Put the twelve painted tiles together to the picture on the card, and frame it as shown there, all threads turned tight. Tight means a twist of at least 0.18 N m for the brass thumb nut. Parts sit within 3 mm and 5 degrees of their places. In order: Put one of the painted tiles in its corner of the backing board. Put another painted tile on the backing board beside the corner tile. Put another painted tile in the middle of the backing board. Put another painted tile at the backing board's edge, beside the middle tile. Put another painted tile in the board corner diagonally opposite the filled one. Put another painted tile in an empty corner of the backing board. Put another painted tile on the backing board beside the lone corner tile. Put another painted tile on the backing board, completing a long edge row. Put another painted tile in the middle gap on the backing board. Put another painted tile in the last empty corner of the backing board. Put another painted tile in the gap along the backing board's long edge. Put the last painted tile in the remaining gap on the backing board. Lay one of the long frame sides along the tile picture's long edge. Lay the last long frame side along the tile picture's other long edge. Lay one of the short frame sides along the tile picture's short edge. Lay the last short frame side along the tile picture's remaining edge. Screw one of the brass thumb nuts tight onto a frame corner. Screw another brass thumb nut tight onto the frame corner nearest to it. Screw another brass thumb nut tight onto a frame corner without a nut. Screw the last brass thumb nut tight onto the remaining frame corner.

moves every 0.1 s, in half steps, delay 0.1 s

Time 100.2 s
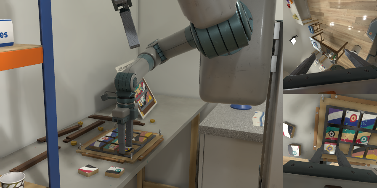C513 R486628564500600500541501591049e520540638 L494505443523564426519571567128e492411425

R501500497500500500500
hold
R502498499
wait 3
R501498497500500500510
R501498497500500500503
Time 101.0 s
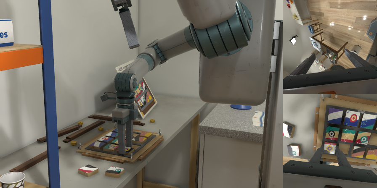C513 R486628564500600500541500591049e520540638 L493505443523564426519571567128e492411425

hold
R501480497
R501456496500502500500
R496442470500530500500
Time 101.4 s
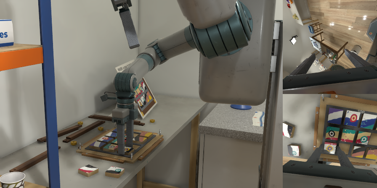C513 R486627564500600500541500591059e520540638 L493505443523564426519571567128e492411425

R490444434500568500500
R485460404502600499500e437550432
R482476384502618499512
R482490375500628500500
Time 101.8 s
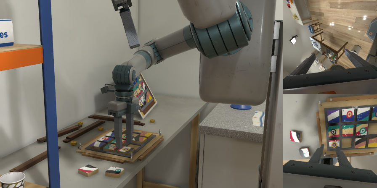C513 R484620558500600500559501581052e514540634 L494505443523564426519571567128e492411425

R480496372500634500500
R481500374500634500500
R483506379500628500500
R485516399500606500500
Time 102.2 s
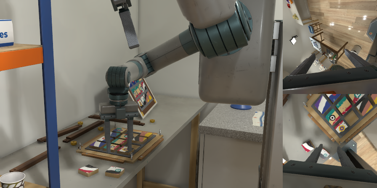C513 R481618537500600500599500516064e504553618 L493505443523564426519571567128e492411425

R491526429500576500500
R495528460501546502500
R500526481
R502518493
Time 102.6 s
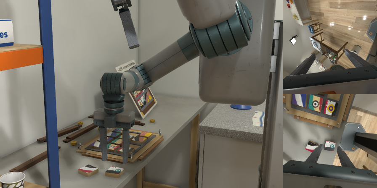C513 R478622523501600500595499468064e501563604 L493505443523564426519571568128e492411425

R501510497
hold
R502502499
hold
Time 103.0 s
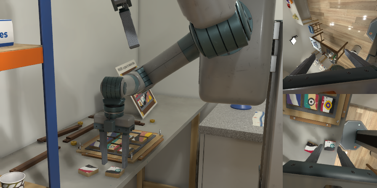C513 R478624523500600500593500464064e501565603 L493505443523564426519571567128e492411425

hold
hold
R502498499
hold
R502498499
R503498501
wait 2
R503512501
R502526499
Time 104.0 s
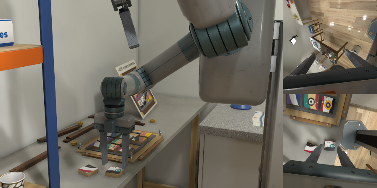C513 R478624523500600500593500464064e501565603 L493505443523564426519571568128e492411425

R502532499
R502530499
R500520500
R500510500500500500460
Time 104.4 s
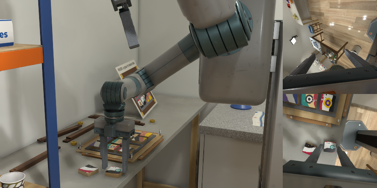C513 R478629523500600500593500464064e503567603 L493505443523564426519571568128e492411425

R503502501500500500460
R503500501500500500460
R502498499500500500490
R502496499500500500490
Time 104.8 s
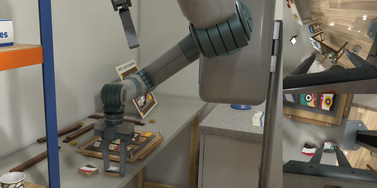C513 R478630523500600500593500464049e503567603 L493505443523564426519571568128e492411425

R502478499500500500490
R504454505500496500500
R510432528500478500500
R516420560500454500500
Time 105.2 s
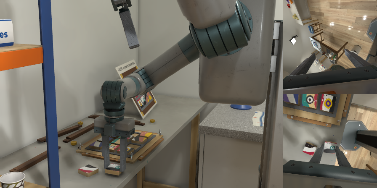C513 R478626523500600500594500465049e503566603 L493505443523564426519571568128e492411425

R527436599500424500500
R534458628500400500500
R541480647499386498500
R541490653499380498500
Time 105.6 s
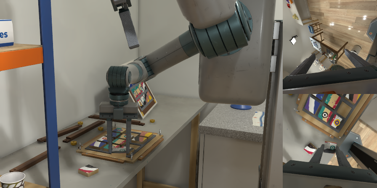C513 R482617538499600500600501506049e505556617 L493505443523564426519571568128e492411425

R541494653499378498500
R539498649500380500500
R538506639500388500500
R536518625500398500500
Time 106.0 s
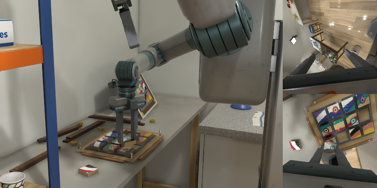C513 R488617563500600500575500566049e520542638 L493505443523564426519571567128e492411425

R527528594502424499500
R518534559502452499500
R508532529
R503524509
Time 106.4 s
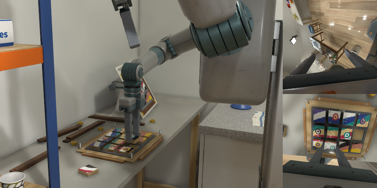C513 R492621577501600500544500590049e534535648 L494505443523564426519571567128e492411425

R501516502501496502500
hold
hold
hold
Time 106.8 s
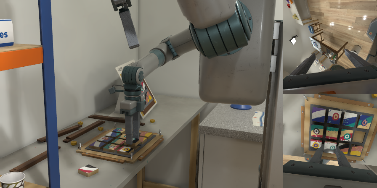C513 R492624578500600500541500591049e536536648 L493505443523564426519571567128e492411425

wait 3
R501498497
hold
R501498496
hold
hold
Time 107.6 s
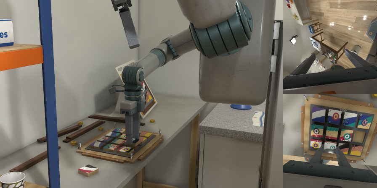C513 R492624578500600500541500591049e536536648 L493505443523564426519571567128e492411425

R501498497
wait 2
R503504497
R505510496
R503514497
R503516497
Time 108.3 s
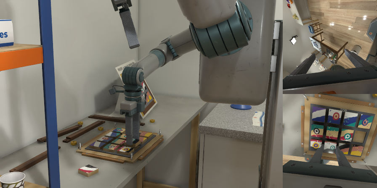C513 R492625578500600500541500591049e536537648 L493505443523564426519571567128e492411425

R501516497
R503514497
hold
hold
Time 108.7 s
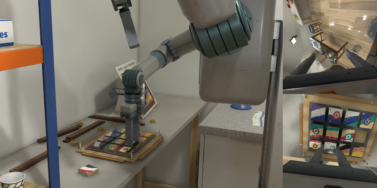C513 R492627578500600500541500591049e536538647 L493505443523564426519571567128e492411425

hold
R501498497
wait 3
R501498497500500500510
R501498497500500500503
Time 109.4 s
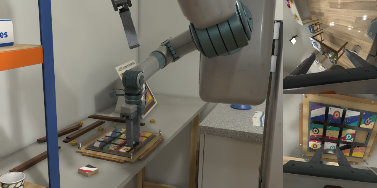C513 R492628578500600500541500591049e536538647 L493505443523564426519571567128e492411425

R501496497
R501480497
R501458496500502500500
R482444470500528500500
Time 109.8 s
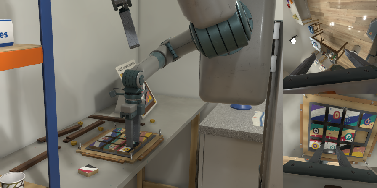C513 R492626578500600500541500591052e536538647 L493505443523564426519571567128e492411425

R457444434500562500500
R430460399500596500500
R416476376500618500512
R408490364500632500500
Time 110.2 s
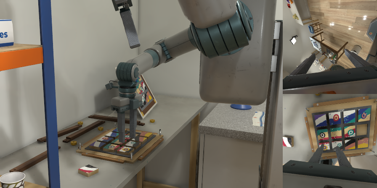C513 R487619570500600500563500577052e528539643 L494505443523564426519571567128e492411425

R407494360500636500500
R406496358500638500500
R408496358500638500500e399560363
R413502365500632500500
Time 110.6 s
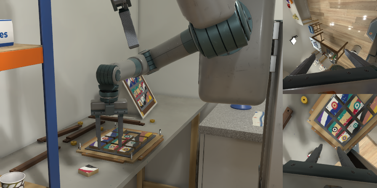C513 R470618546500600500600500507064e509549625 L493505443523564426519571567128e492411425

R418508375501622502500
R436518403501596502500
R459528434501566502500
R478528465501536502500
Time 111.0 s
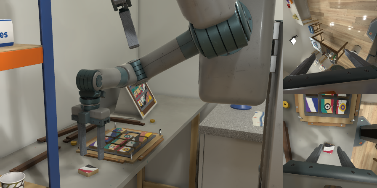C513 R457620528501600500585499447064e497558604 L493505443523564426519571568128e493411425

R493524485
R498516494499506503500
hold
hold
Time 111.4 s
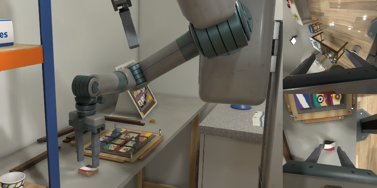C513 R455624525500600500578500438064e496561599 L493505443523564426519571568128e493411425

hold
R503500501
hold
hold
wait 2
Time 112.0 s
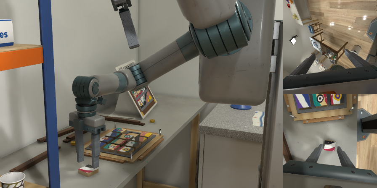C513 R455624525500600500578500438064e496562599 L493505443523564426519571568128e493411425

hold
hold
R503498501
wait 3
R503512501
R503526501
R503532501
